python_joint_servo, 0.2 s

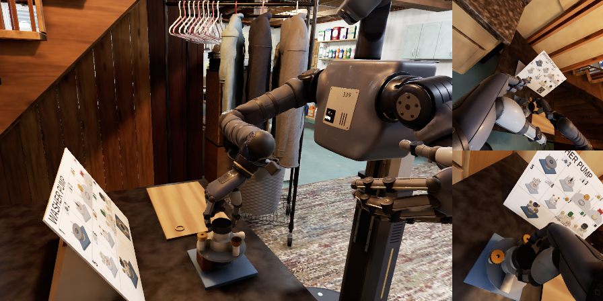R joints 66 5 -86 94 30 -89 84, 503 101 892, -1 1 -100, 100 6 -1, 30, tips 14 15 124, 16 76 125, 6 45 63, -10 43 56, -22 42 51. L joints -11 40 63 116 -72 94 -112, 352 407 1145, 22 -97 -11, -88 -25 41, 96, tips 15 12 123, 21 -106 124, 4 -106 125, -13 -107 122, -28 -104 102. Torso joints 710. Base. Camera 696 717 1281, -29 -91 -29, -95 30 3
right.servo_j([1.154, 0.080, -1.503, 1.645, 0.523, -1.554, 1.464])
right.gripper.move(0.030)
right.move_thumb(0.014, 0.015, 0.124)
right.move_index(0.016, 0.076, 0.125)
right.move_middle(0.006, 0.045, 0.063)
right.move_ring(-0.010, 0.043, 0.056)
right.move_little(-0.022, 0.042, 0.051)
left.servo_j([-0.186, 0.697, 1.093, 2.027, -1.262, 1.636, -1.957])
left.gripper.move(0.096)
left.move_thumb(0.015, 0.012, 0.123)
left.move_index(0.021, -0.106, 0.124)
left.move_middle(0.004, -0.106, 0.125)
left.move_ring(-0.013, -0.107, 0.122)
left.move_little(-0.028, -0.104, 0.102)
torso.move(0.710)
base.move(0.000, 0.000, 0.000)

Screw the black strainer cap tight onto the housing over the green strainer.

right.servo_j([1.175, -0.064, -1.530, 1.494, 0.553, -1.801, 1.832])
right.gripper.move(0.015)
right.move_thumb(0.017, 0.031, 0.122)
right.move_index(0.017, 0.060, 0.122)
left.servo_j([-0.185, 0.699, 1.091, 2.024, -1.262, 1.636, -1.956])
torso.move(0.709)
